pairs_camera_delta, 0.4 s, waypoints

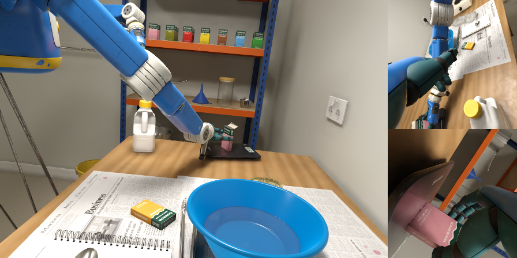R 131 30 1086, 87 17 47, -41 -28 87, 53, tips 15 13 125, 21 80 125, 4 81 126. L -223 -243 1018, -9 96 26, -49 -27 83, 0, tips 65 -96 79, 23 -80 105, 5 -84 111. Base. Camera 1132, 9 -96 -26

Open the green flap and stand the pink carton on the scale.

R: position x=-26 y=-9 z=-14 rotation rx=-0.1 ry=+0.2 rz=+0.1 grip=+32 thumb thumb_x=+0 thumb_y=-16 thumb_z=-1 index index_x=+0 index_y=+16 index_z=-1 middle middle_x=+0 middle_y=+17 middle_z=+0 | L: position x=+0 y=+0 z=+0 index index_x=+0 index_y=+0 index_z=+0 middle middle_x=+0 middle_y=+0 middle_z=+0 | base forward=+0 left=+0 turn_left=+0.0
